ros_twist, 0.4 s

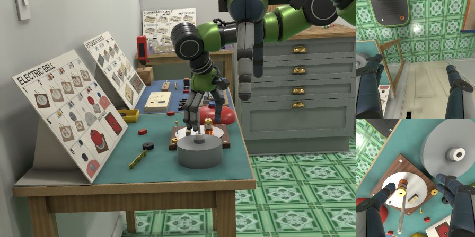R 479 -183 896, 4 4 -100, 67 74 6, 85, tips 0 -52 146, 12 50 147, -12 50 147. L 411 290 1114, 0 0 -100, 17 98 0, 126, tips 0 75 145, 12 -74 147, -12 -74 147. Base. Camera 479 930 1255, 6 -95 -30, -100 -5 -6

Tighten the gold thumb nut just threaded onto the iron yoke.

right_twist: {linear: {x: 0.071, y: 0.000, z: 0.001}, angular: {x: 0.02, y: -0.03, z: 0.00}}
right_gripper: {position: 0.085}
right_thumb: {thumb_x: 0.000, thumb_y: 0.000, thumb_z: 0.000}
right_index: {index_x: 0.000, index_y: 0.000, index_z: 0.000}
right_middle: {middle_x: 0.000, middle_y: 0.000, middle_z: 0.000}
left_twist: {linear: {x: 0.000, y: 0.001, z: 0.000}, angular: {x: 0.00, y: 0.00, z: 0.00}}
left_gripper: {position: 0.126}
left_thumb: {thumb_x: 0.000, thumb_y: 0.000, thumb_z: 0.000}
left_index: {index_x: 0.000, index_y: 0.000, index_z: 0.000}
left_middle: {middle_x: 0.000, middle_y: 0.000, middle_z: 0.000}
cmd_vel: {linear: {x: 0.000, y: 0.000}, angular: {z: 0.000}}
